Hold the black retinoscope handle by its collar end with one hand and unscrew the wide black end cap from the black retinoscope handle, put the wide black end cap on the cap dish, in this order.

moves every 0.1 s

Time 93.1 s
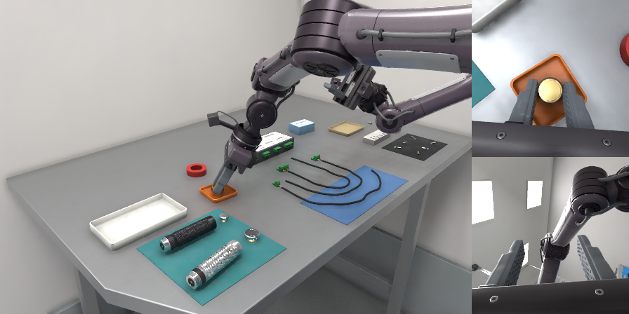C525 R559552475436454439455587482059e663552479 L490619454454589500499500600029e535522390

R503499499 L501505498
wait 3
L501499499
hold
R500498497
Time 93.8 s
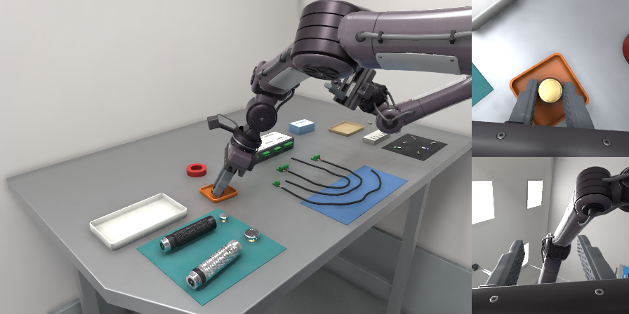C525 R559552475436454439455587481059e663552479 L490620454454589500500500600029e535523390

hold
hold
R502498498
hold
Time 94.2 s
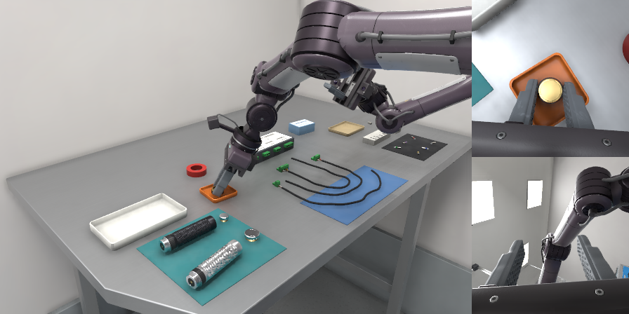C525 R558552475436454439455587481059e663552479 L490620454454589500500500600029e535523390

L501499499500500500510
L501499499500500500506
hold
hold
hold
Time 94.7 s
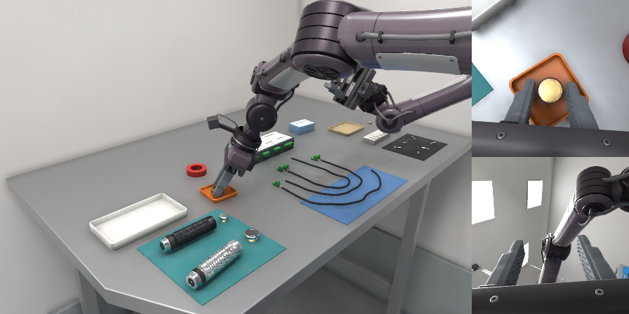C525 R559552475436454439455587481059e663552479 L490620454454589500500500600035e535523390

hold
L501498498
L501494498
L501489499500500500513
L502481498
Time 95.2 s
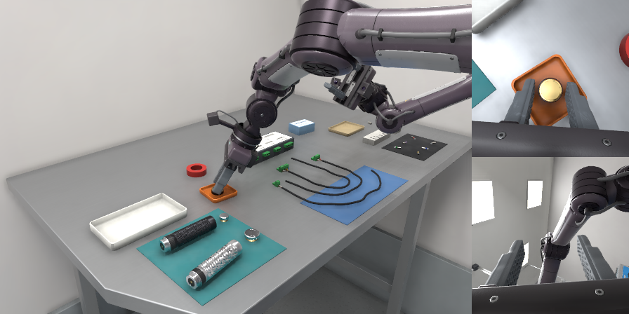C525 R559552475436454439455587481059e663552479 L490617454454589500500500600035e535522389

L504473496500500500528
L508467492
L511464488500500500533
L512463486
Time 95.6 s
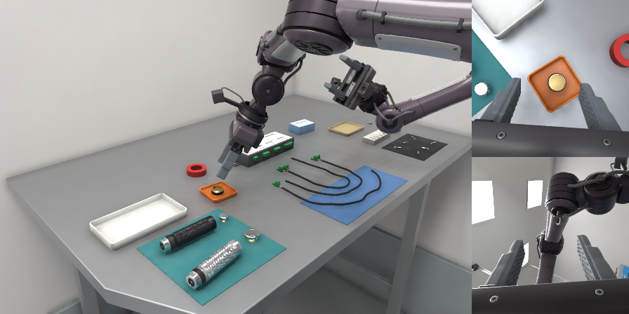C525 R559552475436454439455587481059e663552479 L493602451454589500500500600070e531513383

L512465486
L509474490
L506483494
L504492496
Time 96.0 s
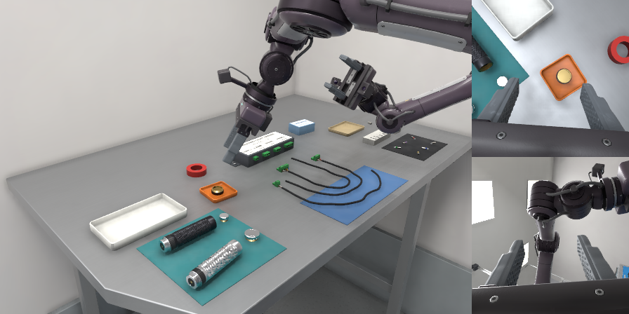C525 R559552475436454439455587481059e663552479 L497592447454589500500500600070e529507377

hold
hold
hold
hold
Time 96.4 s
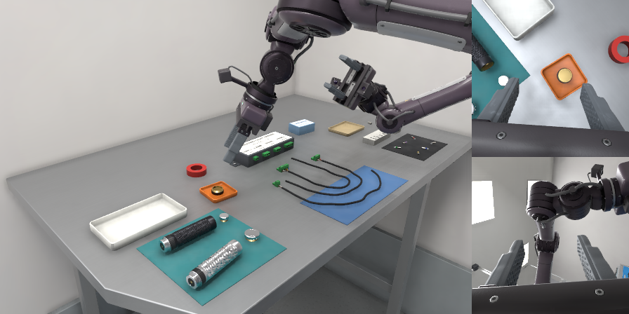C525 R558552475436454439455587481059e663552479 L497592447454589500500500600070e529507377

hold
hold
hold
hold
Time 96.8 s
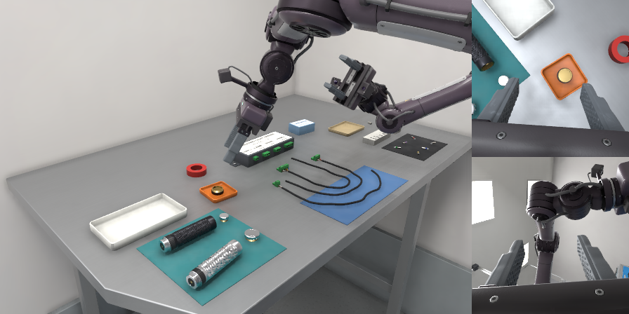C525 R559552475436454439455587481059e663552479 L497592447454589500500500600070e529507377

done
